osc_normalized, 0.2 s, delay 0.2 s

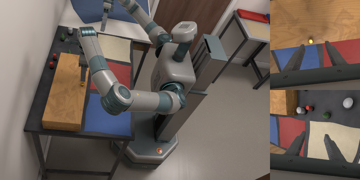R 488 -314 149, 6 48 -87, -7 -87 -49, 60. L 560 115 159, 0 1 -100, 0 -100 -1, 65. Base. Camera 510 915 1054, -19 -62 -76, -97 2 23

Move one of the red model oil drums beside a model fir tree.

[0.176, 0.172, 0.012, -0.110, -0.008, 0.021, 0.07, 0.000, 0.000, 0.000, 0.000, 0.000, 0.000, -0.01, 0.000, 0.000, 0.000]
